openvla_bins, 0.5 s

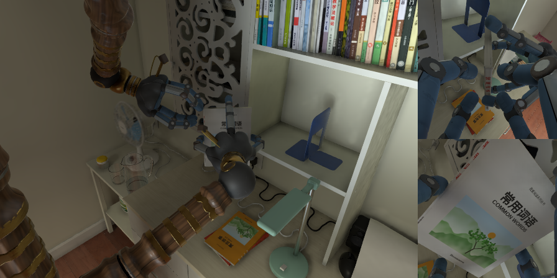R 60 -1 900, -1 -32 95, 100 -1 0, 138, tips 0 -82 179, 124 0 174, 1 76 179, -115 0 177. L -43 -81 879, 91 38 14, 30 -39 -87, 45, tips 0 32 178, 32 0 178, 0 -32 178, -32 0 178. Camera 931, 0 -84 -54

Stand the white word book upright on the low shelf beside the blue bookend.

128 128 128 128 128 128 161 128 128 128 128 128 128 128 128 128 128 128 128 163 142 133 128 128 128 56 128 129 129 129 128 130 128 127 130 127 128 130
